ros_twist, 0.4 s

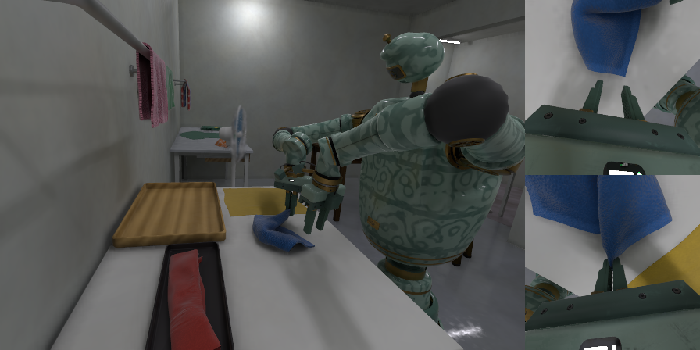R 402 -88 45, 4 5 -100, 80 -61 1, 5. L 397 90 75, 6 -16 -99, -92 -38 0, 34. Base. Camera 693 702 386, -23 -94 -26, -97 22 6

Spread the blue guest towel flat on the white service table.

right_twist: {linear: {x: -0.005, y: -0.039, z: 0.000}, angular: {x: 0.01, y: 0.00, z: 0.70}}
right_gripper: {position: 0.006}
left_twist: {linear: {x: 0.000, y: -0.038, z: -0.030}, angular: {x: 0.04, y: 0.02, z: 0.00}}
left_gripper: {position: 0.034}
cmd_vel: {linear: {x: 0.000, y: 0.000}, angular: {z: 0.000}}
